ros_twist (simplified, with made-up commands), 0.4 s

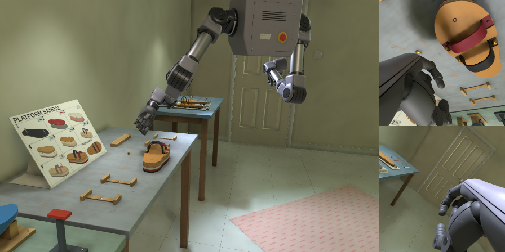R 379 -319 314, 38 -16 -91, 83 -37 41, 5, tips 16 32 108, 22 61 109, 5 44 74, -11 40 66, -27 38 59. L 54 567 158, -87 48 -10, -25 -25 93, 10, tips 16 -29 109, 22 -64 110, 5 -44 74, -11 -40 66, -27 -37 59. Base. Camera -1275 765 526, 92 -30 -26, -30 -95 3

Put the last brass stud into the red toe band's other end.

right_twist: {linear: {x: 0.000, y: 0.000, z: 0.000}, angular: {x: 0.00, y: 0.00, z: 0.00}}
right_gripper: {position: 0.006}
right_thumb: {thumb_x: 0.000, thumb_y: 0.000, thumb_z: 0.000}
right_index: {index_x: 0.000, index_y: 0.000, index_z: 0.000}
right_middle: {middle_x: 0.000, middle_y: 0.000, middle_z: 0.000}
right_ring: {ring_x: 0.000, ring_y: 0.000, ring_z: 0.000}
right_little: {little_x: 0.000, little_y: 0.000, little_z: 0.000}
left_twist: {linear: {x: 0.033, y: 0.020, z: -0.029}, angular: {x: 0.41, y: -0.36, z: 0.46}}
left_gripper: {position: 0.010}
left_thumb: {thumb_x: 0.000, thumb_y: 0.000, thumb_z: 0.000}
left_index: {index_x: 0.000, index_y: 0.000, index_z: 0.000}
left_middle: {middle_x: 0.000, middle_y: 0.000, middle_z: 0.000}
left_ring: {ring_x: 0.000, ring_y: 0.000, ring_z: 0.000}
left_little: {little_x: 0.000, little_y: 0.000, little_z: 0.000}
cmd_vel: {linear: {x: 0.000, y: 0.000}, angular: {z: 0.000}}
